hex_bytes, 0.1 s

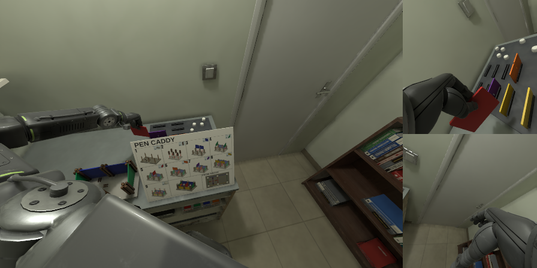R 428 113 254, 0 100 0, 39 0 92, 81, tips 13 -10 103, 18 89 104, 3 90 105, -11 90 102, -24 88 86. L -323 505 489, 3 100 9, -33 10 -94, 0, tips 14 -33 104, 18 -44 106, 3 -42 104, -10 -41 102, -23 -41 91. Base. Head 23 49. Camera 677, 0 75 66, 100 0 0

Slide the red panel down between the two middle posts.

8008008008008008000008008008008008008008008008008008008008008008008068CB7BA8018168E6FFF800800800800800800800800800800800800800800800800800800800800
